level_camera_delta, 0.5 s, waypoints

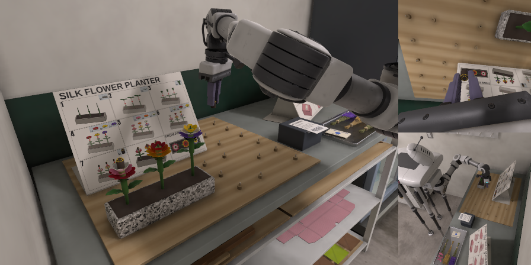R 35 228 768, -9 99 6, -56 0 -83, 16. Base. Camera 443, -1 40 92, 100 4 0

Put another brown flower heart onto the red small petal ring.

R406469327500500500498 B500500500
